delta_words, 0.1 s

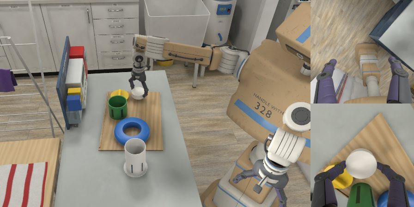R -55 971 1146, 0 100 0, 74 0 -67, 68, tips 0 -45 146, 0 39 146. L 333 741 416, 0 100 0, -74 0 67, 126, tips 0 75 146, 0 -74 147. Base. Camera 1911, 2 68 74, 100 -4 0

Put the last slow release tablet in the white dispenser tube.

R right 1 up 35 near 53 tipaway 0 close 14t500512499i500483498 L near 1 tipaway 0 B500500500
